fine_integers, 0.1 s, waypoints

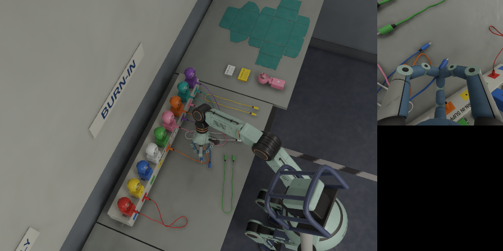R 533 -7 94, -15 46 -88, 69 69 24, 1, tips 0 -10 132, 5 3 130, -8 6 132. Base. Camera 211 709 1868, 22 -42 -88, -92 -40 -4
53318,-668,9405,-9925,-25882,-5520,104,0,-1009,13176,501,262,12991,-810,555,13200,0,0,0

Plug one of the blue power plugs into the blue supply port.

53280,-862,12095,-11714,-26272,-4465,0,0,-472,12812,-21,-15,12641,-156,70,12669,27,0,-7
